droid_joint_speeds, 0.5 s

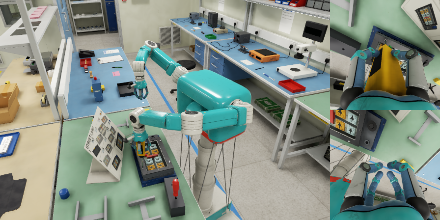R joints 116 99 -100 135 -66 84 -2, 300 -339 310, 0 0 -100, -55 -83 0, 17, tips 0 -15 123, 16 0 123, 0 15 123, -15 0 123. L joints 101 25 -90 74 -73 78 31, 488 20 215, 0 0 -100, 82 -58 0, 35, tips 0 26 122, 24 0 122, 0 -23 122, -24 0 122. Torso joints 529. Base. Camera 871 940 1071, -43 -73 -53, -86 52 -3

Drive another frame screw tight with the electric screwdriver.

[0.00, 0.00, 0.00, 0.00, 0.00, 0.00, 0.00, 0.87, 0.000, 0.000, 0.000, 0.000, 0.000, 0.000, 0.000, 0.000, 0.000, 0.000, 0.000, 0.000, 0.02, 0.00, 0.00, 0.01, 0.01, 0.00, 0.10, 0.84, 0.000, 0.003, 0.003, 0.000, 0.000, 0.000, 0.000, 0.002, -0.002, 0.000, 0.000, 0.000, 0.000, 0.000, 0.000, 0.000]
